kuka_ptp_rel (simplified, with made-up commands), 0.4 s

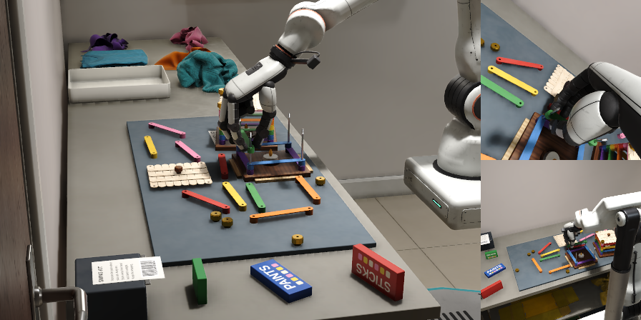R joints 0 1 117 -7 29 -9, 620 19 99, 0 -1 -100, 100 1 0, 12, tips 22 50 176, 34 83 178, 9 83 178, -14 61 79, -32 60 72. Torso joints 374. Base. Camera 981 1706 711, -18 -92 -36, -98 20 0

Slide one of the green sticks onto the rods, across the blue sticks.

PTP_REL {A1 -0.02, A2 1.39, A3 1.45, A4 0.83, A5 -3.30, A6 0.90}
GRIP(0.0)
